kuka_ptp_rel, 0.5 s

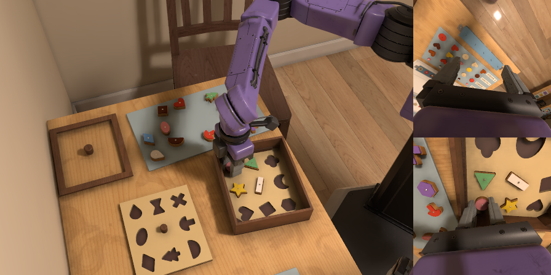R joints 105 89 67 112 -62 -99 79, 422 -433 828, 0 0 -100, 44 90 0, 30. L joints 132 -9 36 53 9 -99 65, 581 5 1028, 0 0 -100, 0 100 0, 94. Torso joints 669. Base. Camera 921 -141 1694, -49 -36 -80, -59 80 0

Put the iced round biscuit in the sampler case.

R: PTP_REL {A1 -0.09, A2 -0.03, A3 -0.08, A4 -0.09, A5 -0.07, A6 0.15, A7 -0.10}
R: GRIP(39.8)
